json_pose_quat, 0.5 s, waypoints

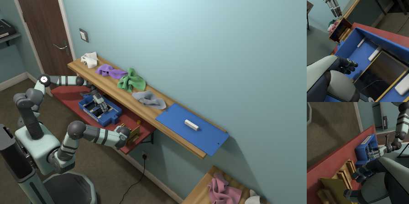R 437 -298 909, 43 2 -90, -4 100 0, 26, tips 13 20 105, 18 59 106, 4 59 105, -11 59 102. L 525 67 832, -2 -6 -100, -2 100 -6, 81, tips 13 10 103, 18 -89 104, 3 -89 106, -10 -90 102. Base. Camera -137 -1096 2116, 53 50 -69, 69 -72 1
{"right": {"position": [0.437, -0.298, 0.909], "rotation": [0.222, -0.019, 0.975, 0.004], "gripper": 0.026, "thumb": [0.013, 0.020, 0.105], "index": [0.018, 0.059, 0.106], "middle": [0.004, 0.059, 0.105], "ring": [-0.011, 0.059, 0.102]}, "left": {"position": [0.525, 0.067, 0.832], "rotation": [0.009, 0.009, -0.999, 0.032], "gripper": 0.081, "thumb": [0.013, 0.010, 0.103], "index": [0.018, -0.089, 0.104], "middle": [0.003, -0.089, 0.106], "ring": [-0.010, -0.090, 0.102]}, "base": [0.000, 0.000, 0.000]}

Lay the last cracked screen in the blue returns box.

{"right": {"position": [0.451, -0.297, 0.880], "rotation": [0.224, -0.015, 0.974, 0.000], "thumb": [0.012, 0.020, 0.105], "middle": [0.004, 0.058, 0.105]}, "left": {"position": [0.499, 0.034, 0.910], "rotation": [-0.007, 0.013, -0.966, 0.258], "thumb": [0.013, 0.010, 0.104], "index": [0.017, -0.090, 0.104], "ring": [-0.010, -0.090, 0.103]}}
